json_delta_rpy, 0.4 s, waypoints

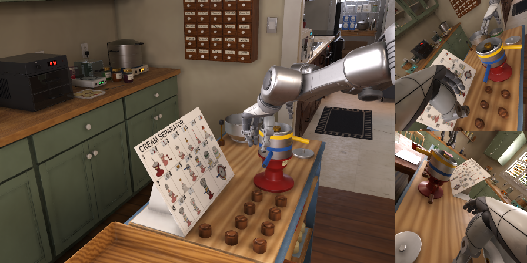R 586 -234 160, 3 9 -100, 51 85 9, 104, tips 7 -24 126, 25 126 126, 6 127 126, -12 127 122. L 527 311 270, 0 1 -100, -76 64 0, 39, tips 14 -23 134, 26 -79 136, 7 -79 135, -11 -43 71. Base. Camera 267 1254 679, 41 -84 -35, -90 -43 -2

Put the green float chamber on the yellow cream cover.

{"right": {"position": {"x": 23.7, "y": -129.4, "z": -72.9}, "rotation": {"roll": -0.6, "pitch": -0.6, "yaw": 11.3}, "thumb": {"thumb_x": 0.1, "thumb_y": -0.8, "thumb_z": -0.4}, "index": {"index_x": -0.2, "index_y": 0.7, "index_z": -0.6}, "ring": {"ring_x": 0.4, "ring_y": 0.7, "ring_z": -0.5}}, "left": {"position": {"x": 0.0, "y": 0.1, "z": -0.1}, "thumb": {"thumb_x": 0.3, "thumb_y": 0.2, "thumb_z": 0.0}, "index": {"index_x": 0.0, "index_y": 0.7, "index_z": -0.8}, "middle": {"middle_x": 0.0, "middle_y": -0.1, "middle_z": 0.0}, "ring": {"ring_x": 0.0, "ring_y": 0.0, "ring_z": -0.4}}, "base": {"forward": 0.1, "left": 0.1, "turn_left": 0.0}}
